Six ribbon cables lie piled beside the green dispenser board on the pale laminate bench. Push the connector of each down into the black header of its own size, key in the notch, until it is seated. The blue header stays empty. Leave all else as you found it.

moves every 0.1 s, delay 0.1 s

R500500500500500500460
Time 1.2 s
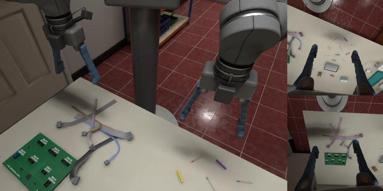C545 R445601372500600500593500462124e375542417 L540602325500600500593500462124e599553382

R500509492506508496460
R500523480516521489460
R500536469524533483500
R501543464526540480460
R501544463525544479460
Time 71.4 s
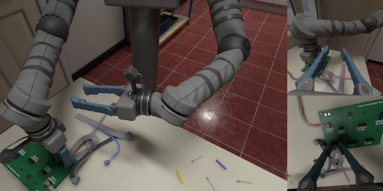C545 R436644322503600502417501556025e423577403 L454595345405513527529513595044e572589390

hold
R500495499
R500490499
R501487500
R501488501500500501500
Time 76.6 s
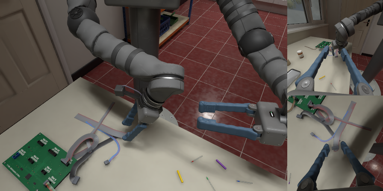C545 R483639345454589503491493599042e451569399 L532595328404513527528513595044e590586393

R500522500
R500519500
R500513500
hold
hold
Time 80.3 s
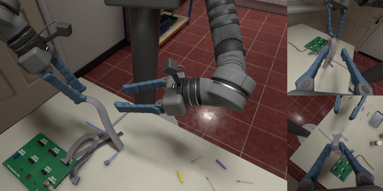C545 R454596346546589499517490402029e379548414 L480594341411538525525495597044e573596396

R481493503511523491500 L449501510487491498500e470521517
R488496502507515494500 L458502508489493500500e472517515
R493498501504508497500 L465504506491495500500
R497499501502504498500 L473506504
R499500500 L479506502
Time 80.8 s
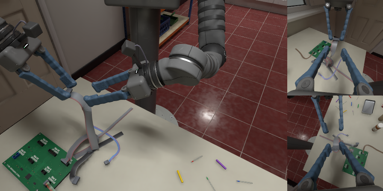C545 R447594347554584496489502401029e371548422 L461594345410543508514510599044e561604402

L488505501
hold
hold
hold
hold
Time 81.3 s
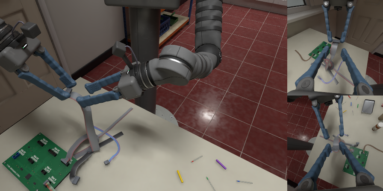C545 R447594347555584496488503401029e371548423 L457596346410543507513511599044e557605403

hold
L491503499501499503486
L482505499502499506500
L478507499503499507500
L481506499503499506500
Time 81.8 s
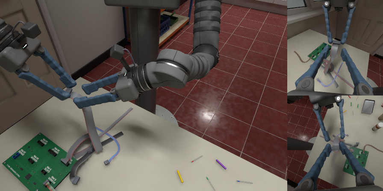C545 R447594347555584496488503401029e371548423 L454597346408539507512510599044e555606404

L487504499e486505508
L492502500501499502500
L496501500
hold
hold
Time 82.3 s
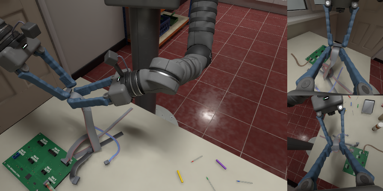C545 R447594347555584496488503401029e371548423 L449598345407535507511508599030e550608407

hold
L500500500500500500470
hold
hold
hold
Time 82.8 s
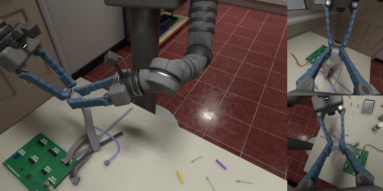C545 R447594347555584496488503401029e371548423 L449598345407535507511508599026e550608407

hold
hold
hold
hold
hold
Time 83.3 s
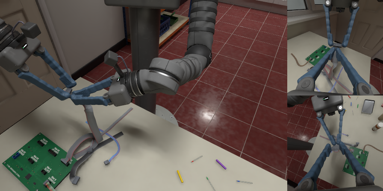C545 R447594347555584496488502401029e371548423 L449598345407535507511508599000e550608407

hold
hold
hold
R500500500500500500515
hold
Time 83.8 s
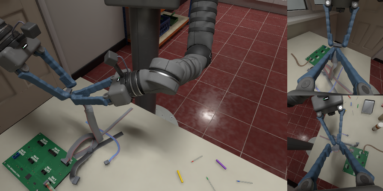C545 R447594347555584496488502401029e371548423 L449598345407535507511508599000e550608407

hold
hold
hold
hold
R498500501500498494500
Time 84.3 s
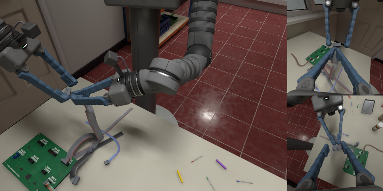C545 R447594347555584496488502401044e371548423 L449598345407535507511508599000e550608407

R493501501500496479500
R488503502499494466500
R485503501495495459500
R486502501492498460500
R487501500489502465500e502553529
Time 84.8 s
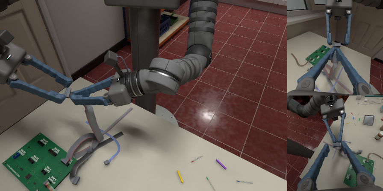C545 R444594348581559498496503400044e369558428 L449598345407535507511508599000e550608407

R489501500490504471500e507553526
R492501500491504477500e511548522
R494501500493504484500e511537516
R497501500495503490500e509525510
R498500500e507515505
